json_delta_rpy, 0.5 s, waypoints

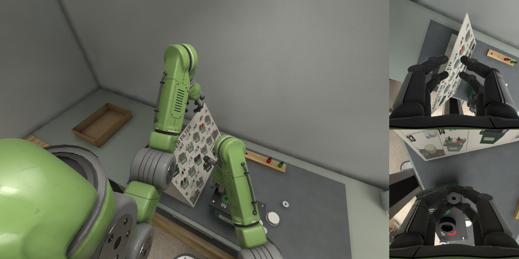R 427 84 961, 0 0 -100, 99 -15 0, 0, tips 19 -8 146, 18 7 146, -18 7 146, -18 -8 146. L 585 303 1183, 33 6 -94, 34 -94 6, 22, tips 19 19 147, 18 -19 146, -18 -19 147, -18 19 146. Base. Camera 104 39 1644, 60 31 -74, 46 -89 0

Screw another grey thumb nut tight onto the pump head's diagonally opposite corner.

{"right": {"position": {"x": -0.6, "y": 0.0, "z": 0.0}, "rotation": {"roll": 0.0, "pitch": 0.0, "yaw": 0.1}, "grip": 0.12, "thumb": {"thumb_x": 0.0, "thumb_y": -8.0, "thumb_z": 0.0}, "index": {"index_x": 0.0, "index_y": 8.3, "index_z": 0.9}, "middle": {"middle_x": 0.0, "middle_y": 9.0, "middle_z": 0.0}, "ring": {"ring_x": 0.0, "ring_y": -6.3, "ring_z": 1.0}}, "left": {"position": {"x": 0.0, "y": -1.0, "z": 0.3}, "thumb": {"thumb_x": -0.3, "thumb_y": 0.2, "thumb_z": -0.2}, "middle": {"middle_x": 0.0, "middle_y": -0.2, "middle_z": -0.2}, "ring": {"ring_x": 0.0, "ring_y": -0.4, "ring_z": 0.1}}, "base": {"forward": 0.1, "left": 0.0, "turn_left": 0.0}}
